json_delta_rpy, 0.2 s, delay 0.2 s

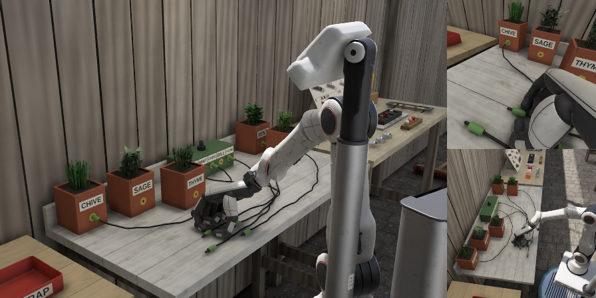R 515 100 848, -16 43 -89, 91 41 4, 11, tips 25 42 153, 25 88 155, 9 61 104, -14 57 93, -30 56 84. Base. Camera -609 769 1573, 80 -51 -33, -54 -84 0

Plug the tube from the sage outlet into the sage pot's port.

{"arm": {"position": {"x": -0.3, "y": 0.2, "z": 0.1}, "grip": 0.09, "thumb": {"thumb_x": -1.2, "thumb_y": 2.2, "thumb_z": 0.4}, "index": {"index_x": 0.3, "index_y": -2.1, "index_z": 0.5}}}
